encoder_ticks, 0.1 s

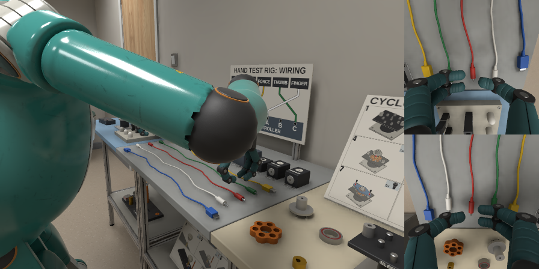R joints 50 61 -37 107 -109 96 -136, 439 -283 849, 0 1 -100, 100 6 0, 20, tips 0 -19 129, 12 18 131, -12 18 131. L joints 51 63 -41 110 -107 93 -134, 433 276 849, 1 -1 -100, -100 8 -1, 21, tips 0 20 130, 12 -18 131, -12 -18 131. Torso joints 469. Base. Camera 26 -729 1126, 54 80 -25, 83 -56 1
2613,2746,1624,3269,813,3142,497,20,0,-19,129,12,18,131,-12,18,131,2633,2770,1582,3295,828,3109,519,21,0,20,130,12,-18,131,-12,-18,131,469,0,0,2048

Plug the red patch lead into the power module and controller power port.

2598,2733,1608,3247,794,3117,477,20,0,-19,129,12,18,131,-12,18,131,2614,2757,1562,3282,796,3083,509,21,0,20,129,12,-18,131,-12,-18,131,469,0,0,2048
